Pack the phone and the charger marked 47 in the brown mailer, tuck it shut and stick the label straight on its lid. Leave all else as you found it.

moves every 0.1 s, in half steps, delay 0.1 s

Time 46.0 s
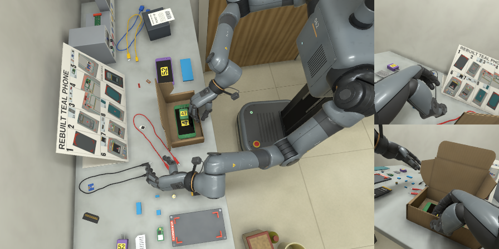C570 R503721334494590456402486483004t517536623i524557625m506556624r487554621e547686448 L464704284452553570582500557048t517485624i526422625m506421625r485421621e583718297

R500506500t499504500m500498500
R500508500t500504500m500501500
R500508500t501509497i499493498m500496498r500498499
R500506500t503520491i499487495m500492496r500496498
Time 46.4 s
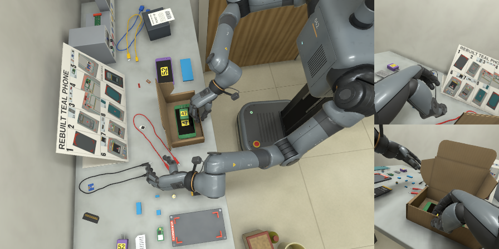C570 R504722334495590456402486483001t517539624i525558625m506555625r487555621e547687448 L464704284452553570582500557048t517485624i526422625m506421625r485421621e583718297

Rt504528486i499483493m500489495r500495498
R500504500
Rm500489495
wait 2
L502500507
R500506500 L504500518
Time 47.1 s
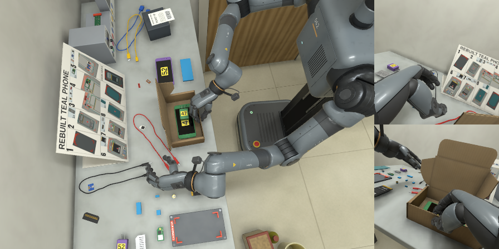C570 R504722334494590456403486483000t517541623i524555624m506554625r487554621e547687448 L464704285452553570582500557048t517485624i526422625m506421625r485421621e584718297

R500508500 L510500531
L518502537
R499510502 L531502533502502501500
L538502529502506501500
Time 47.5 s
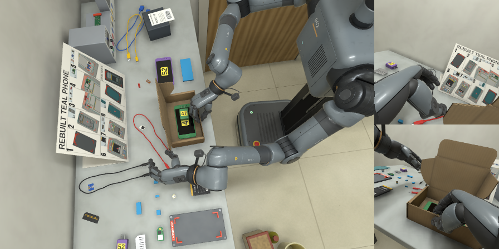C570 R504722334494590456403485483000t517541623i524555624m506554625r487554621e547687448 L468704291452553570582500557047t517485624i526422625m506421625r485421621e587722300

L541502532504506501500
R500510500 L539500538504508501500t501503500
L529500547504508501500
L517500551502506501500
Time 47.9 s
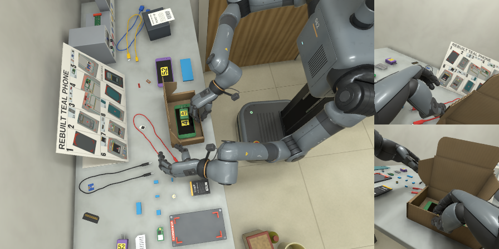C570 R504722334494590456403485483000t517541623i524555624m506554625r487554621e547687448 L477704298455551573585500553045t516483623i526422625m506421625r485421621e594726303

L504500553502506501500t502504500
L491500552t502505500
L478500549t502506500
L468500541
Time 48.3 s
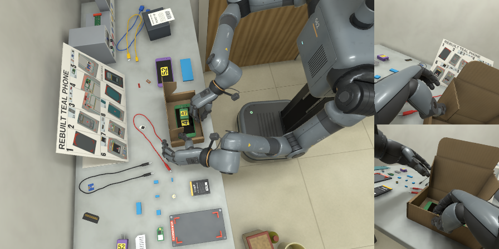C570 R504722334494590456403485483000t517541623i524555624m506554625r487553621e547687448 L477704309457550575587500550047t517485623i526422625m506421625r485421621e593727307

L461502530
L458502521
L465502513t501500501
L476502506500500500500t501499501
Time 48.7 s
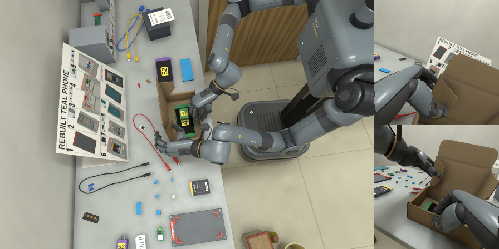C570 R504722334494590456403485483000t517541623i524555624m506554625r487553621e547687448 L469704315457550575587500550051t517489623i526422625m506421625r485421621e588725309

L489502502t501498501
L498502499t501497500
L513500494t500497500
L526500486t500497500
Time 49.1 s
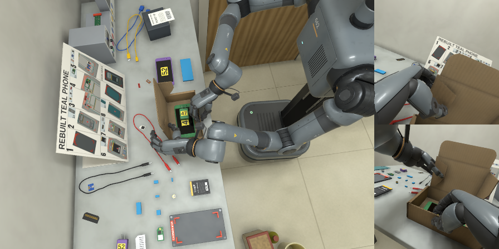C570 R504722334494590456403485483000t517541623i524555624m506554625r487553621e547687448 L468704315457550575587500549050t518488624i526422625m506421625r485421621e588725309

L536502473498498499500t500497500
L541502460496496499500t500496500
L530500447498492499500t500497499
L517500442501490498500
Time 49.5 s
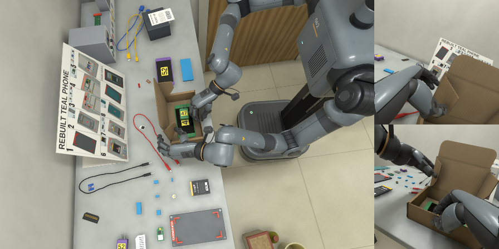C570 R504722334494590456403485483000t517541623i524555624m506554625r487553621e547687448 L476704309456552573586501552047t518485624i526422625m506421625r485421621e594727306

L507502453501492498500t499501500
L500502470500494500500
L497502484500496500500
L498502495500498500500
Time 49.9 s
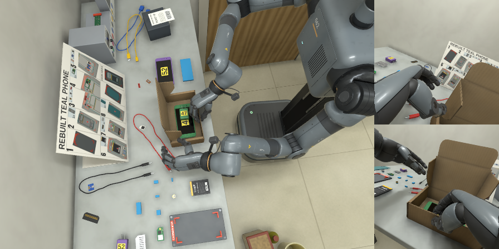C570 R504722334494590456403485483000t517541623i524555624m506554625r487553621e547687448 L477704300452552571583500556047t517485624i526422625m506421625r485421621e594727304

L498500499
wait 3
L498502499
hold
L498502499
hold
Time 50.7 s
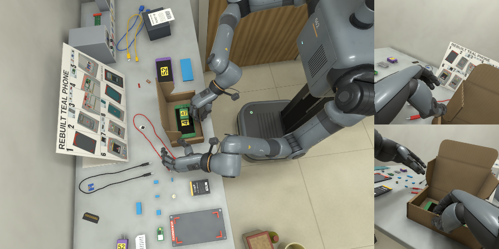C570 R504722334494590456403485483000t517541623i524555624m506554625r487553621e547687448 L477704299451552570582500557048t517486624i526422625m506421625r485421621e594727305

hold
R500508500t502514495i499492497m500494497r500498499 L506506502497500497500
Rt500501500i500499500m500499500r500499500 L514510503491500495500
R500504500t500499500i500501500m500501500r500501500 L527516508483500489500
R500500500t500499500i500502500m500502500r500502500 L538522512478500485500
R500486500t500498500i500502500m500502500r500503500 L540528513477500483500
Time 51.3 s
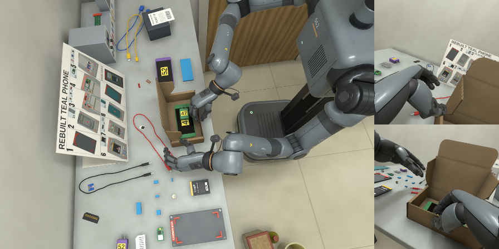C570 R504722334494590456402486483000t517539623i524557625m506555625r487554621e547687448 L481707301454561565582500557048t517485624i526422625m506421625r485421621e598728304

R500468500t500498500i500503500m500503500r500503500 L538532514478500483500
R497444501t500491500i501508500m500509500r499508500 L526534516485500490500
R492428504499502502500t500486500i501513500m500512499r499514500 L515532516489502494500
R484418509500504504500t500482500i502517500m500512499r498518500e489468500 L507528511
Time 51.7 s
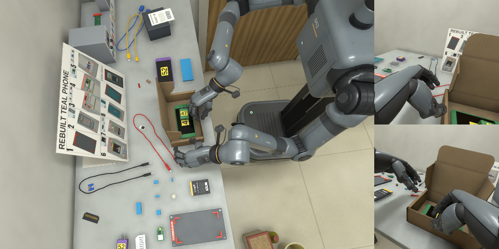C570 R503714335494590456402486483012t517534623i525563624m506562625r486561621e545682448 L489715303461573556582500557048t517485624i526422625m506421625r485421621e603730303

R478412513500506506500t500481500i502518500m500514500r498519500e490466498 L502524507
R474408514501506509500t500483500i501515500m500516500e490464503 L499516502
R471408515500506511500t500489500i501508500m500513500r499509500 L499512502
R465410515498506510500
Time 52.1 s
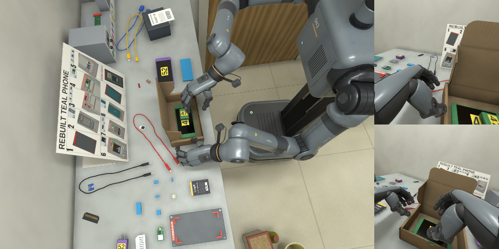C570 R498694337487589457403480487054t517512624i527584625m506580624r484581621e543674448 L489718304462574555583500556047t518485624i526422625m506421625r485421621e605730304

R459412513498506510500t500501500i500498500m500500501r500500501
R455416507501506509500t500497500i500503500m500504500r500504500
R448420502501506509500t500491500i501509500m500509500r499509500 Lt497502500
R439424497500506511500t500485500i501513500m500515500r499514500
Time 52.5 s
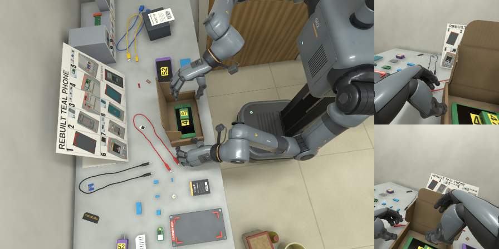C570 R489675339479588457404473492061t517508624i527586625m506586625r484586621e541663446 L489718304462574555583500556047t519484624i526422625m506421625r485421621e605730304

R433432492500508511500i501511500r499511500 Lt496502500
R425440489498508510500e494470459
R419450489498506510500e495478456
R412466491500506511500
